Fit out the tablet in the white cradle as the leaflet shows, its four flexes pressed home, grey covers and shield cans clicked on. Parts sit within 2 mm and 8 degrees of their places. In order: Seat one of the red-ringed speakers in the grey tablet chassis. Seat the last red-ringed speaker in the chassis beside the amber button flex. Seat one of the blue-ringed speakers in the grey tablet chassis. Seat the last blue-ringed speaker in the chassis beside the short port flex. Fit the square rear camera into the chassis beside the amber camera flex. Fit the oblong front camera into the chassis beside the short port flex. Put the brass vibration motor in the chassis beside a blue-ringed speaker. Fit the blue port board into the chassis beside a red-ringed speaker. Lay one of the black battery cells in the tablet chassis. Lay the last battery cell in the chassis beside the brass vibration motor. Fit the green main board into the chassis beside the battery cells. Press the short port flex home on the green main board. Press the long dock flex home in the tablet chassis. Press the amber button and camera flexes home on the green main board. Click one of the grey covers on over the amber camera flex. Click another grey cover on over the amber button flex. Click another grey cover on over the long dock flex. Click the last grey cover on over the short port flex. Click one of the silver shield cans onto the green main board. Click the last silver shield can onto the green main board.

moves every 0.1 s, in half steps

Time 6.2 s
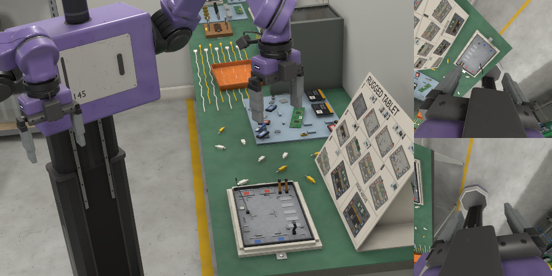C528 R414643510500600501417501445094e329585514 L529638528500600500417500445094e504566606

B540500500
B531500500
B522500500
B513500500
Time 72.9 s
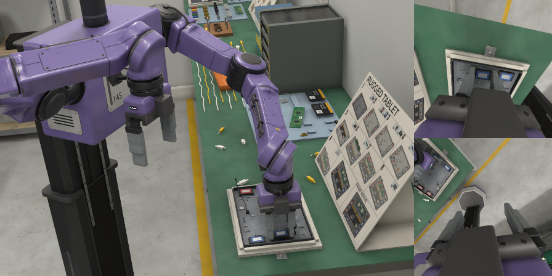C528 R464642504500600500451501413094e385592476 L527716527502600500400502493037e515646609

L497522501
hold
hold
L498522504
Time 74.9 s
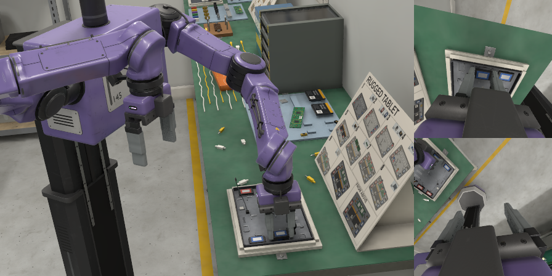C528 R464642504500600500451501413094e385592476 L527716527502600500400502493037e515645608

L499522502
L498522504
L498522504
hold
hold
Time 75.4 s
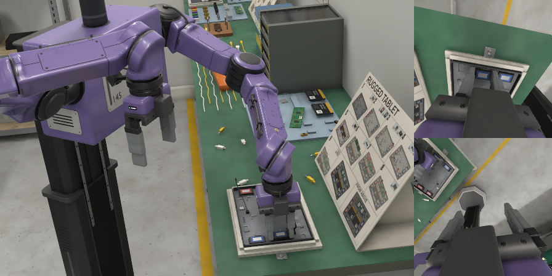C528 R464642504500600500451501413094e385592476 L527716527503600500400503494037e515645608

hold
L498512504
L498504504
L498502504e501510507
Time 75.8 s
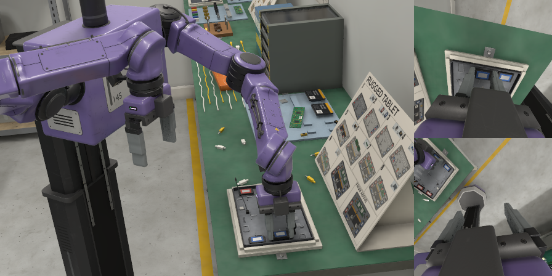C528 R464643504500600501451501413094e385592476 L527716527502600500400502493037e515645608

Le500510506
hold
hold
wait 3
L501506503
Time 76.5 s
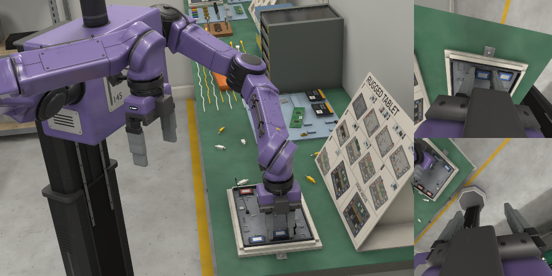C528 R464642504500600501451501413094e385592476 L527716527501600500400501493037e515646609

L502506505
L502508505
L502512505
L503516503
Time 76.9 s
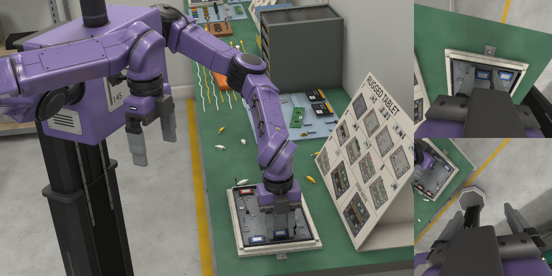C528 R464642504500600501451501413094e385592476 L527716527501600500400501493037e515646609

L501518503
L501520503
L501522503
hold
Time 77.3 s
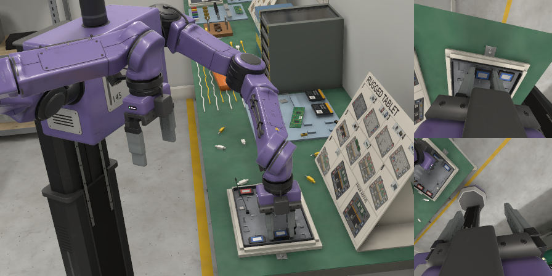C528 R464642504500600500451501413094e385592476 L527716527502600500400502493037e515646609

hold
hold
L499510502
L501488498
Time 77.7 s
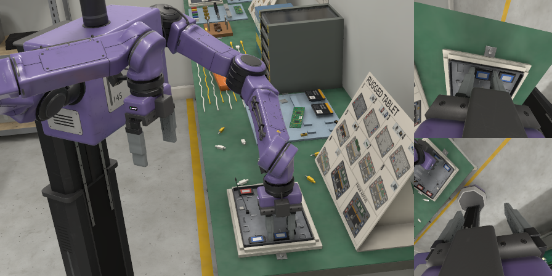C528 R464643504500600501451501413094e385592476 L527718528500600500400500493037e515647609

L498480499
L499478497
L500484494
L503492488
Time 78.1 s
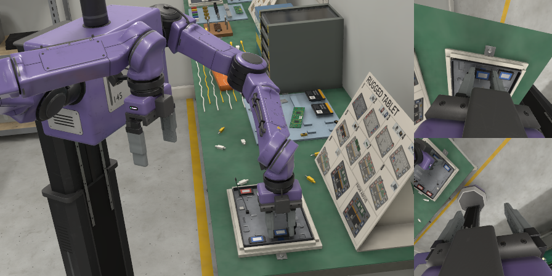C528 R464642504500600500451501413094e385592476 L527715527500600500400500493037e515645609

L509496489
L513500495
L512500503
L507502509
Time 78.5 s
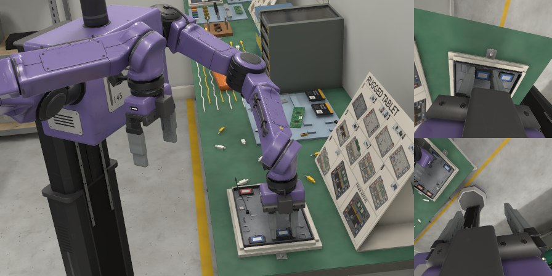C528 R464643504500600501451501413094e385592476 L528715526500600500400500493037e514645607

L503502514
L501502513
L500502511
L498500506
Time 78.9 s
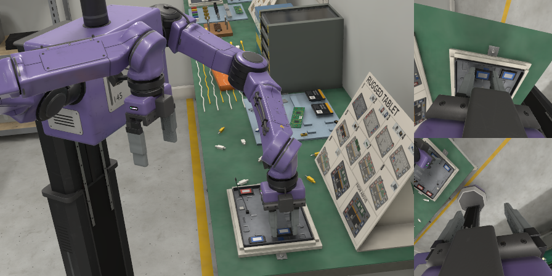C528 R464642504500600501451501413094e385592476 L529715528500600500400500493037e516645609

L496500500
L493502497
L490502494
L489504495e493510497
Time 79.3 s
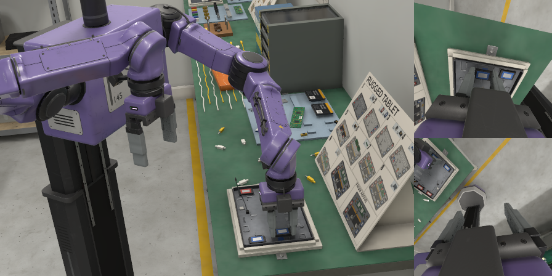C528 R464642504500600501451501413094e385592476 L528715528500600500400500493037e516645609

hold
hold
L498500499
hold
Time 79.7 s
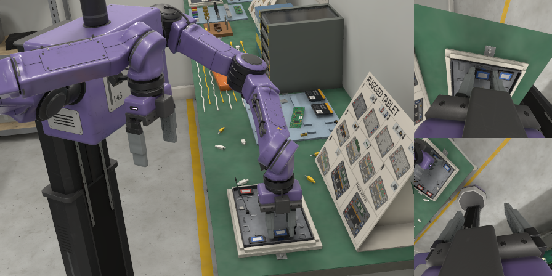C528 R464643504500600501451501413094e385592476 L527716527500600500400500493037e515646609

hold
L500506500
L500512500
L499514502
L499514502
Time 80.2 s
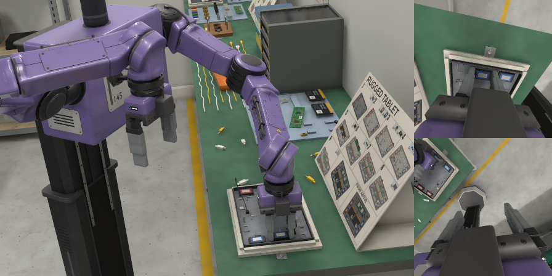C528 R464643504500600501451501413094e385592476 L527717527500600500400500493037e515646609

L500512500
L500510500
hold
hold
hold
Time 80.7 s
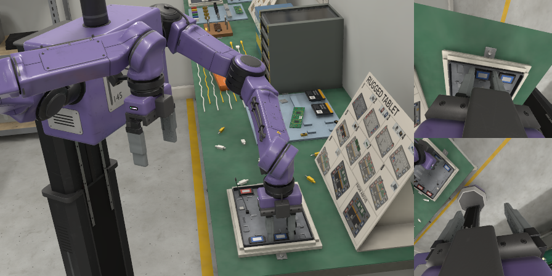C528 R464642504500600500451501413094e385592476 L527719527500600500400500493037e514647609

L500502500500500500510
L500498500500500500503
L502480501
L501458498
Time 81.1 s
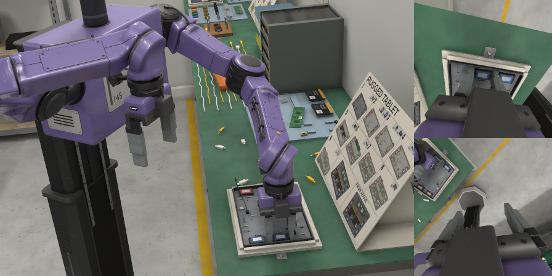C528 R464643504500600501451501413094e385592476 L527718527500600500400500493040e514647609

L502436496500502500500
L499426502e518472508
L502440536500494500500e535482545
L508464579500482500484e551494584
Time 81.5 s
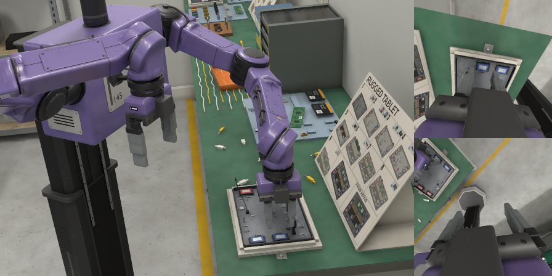C528 R464643504500600501451501413094e385592476 L527708528500600500400500493040e518642611

L512486626500472500500e563498629
L514496658501466503500e560496657
L514500673501462503500e548492665
L511502674501462503500e532488667
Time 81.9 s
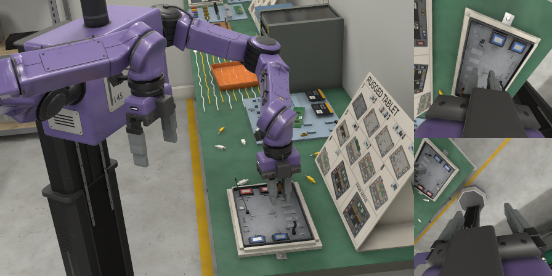C528 R464642504500600501451501413094e385592476 L529706550501600499403501476024e528642634

L510502673501462503500e515486667
L510502671504462502500e500482665
L512502672504462502500e484480662
L514502673504462502500e469474661
